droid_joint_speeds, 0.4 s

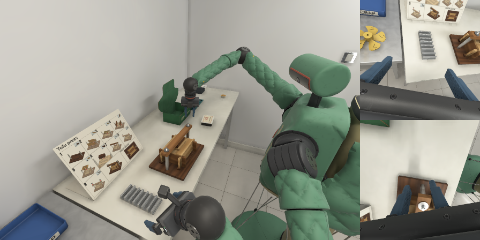R joints 118 30 -110 114 -73 79 137, 664 -29 196, 4 -6 -100, -87 -50 0, 38. L joints -41 47 81 139 -88 84 3, 376 611 233, 73 -16 -66, -15 -99 8, 110. Torso joints 547. Base. Camera 139 871 753, 48 -72 -50, -83 -55 0

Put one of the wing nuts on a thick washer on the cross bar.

[0.11, 0.21, -0.26, 0.06, -0.45, 0.11, -0.49, 0.69, 0.00, 0.00, 0.00, 0.00, 0.00, 0.00, -0.01, 0.00, 0.001, 0.000, 0.000, 0.000]
